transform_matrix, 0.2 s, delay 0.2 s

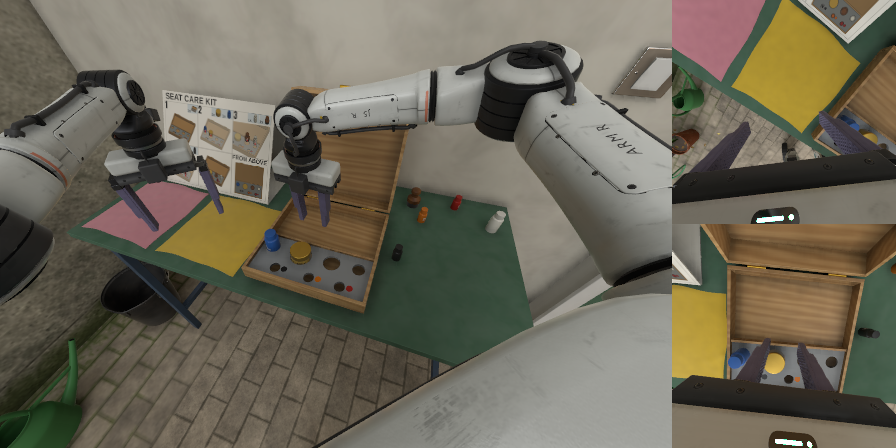R 554 -156 119, 8 -8 -99, -72 -70 0, 50. L 648 116 149, 0 0 -100, 0 -100 0, 128. Base. Head -24 46. Camera 144 -32 536, 63 -28 -72, -41 -91 0
right matrix: 0.694 -0.715 0.081 0.554 -0.711 -0.699 -0.076 -0.156 0.111 -0.005 -0.994 0.119; gripper: 0.050
left matrix: 1.000 0.001 -0.001 0.648 0.001 -1.000 -0.001 0.116 -0.001 0.001 -1.000 0.149; gripper: 0.128
base: 0.000 0.000 0.000
head: -0.419 0.804

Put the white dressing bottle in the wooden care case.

right matrix: 0.653 -0.755 0.060 0.526 -0.752 -0.655 -0.066 -0.253 0.090 -0.002 -0.996 0.129
left matrix: 1.000 0.000 0.001 0.648 0.000 -1.000 -0.001 0.115 0.001 0.001 -1.000 0.149
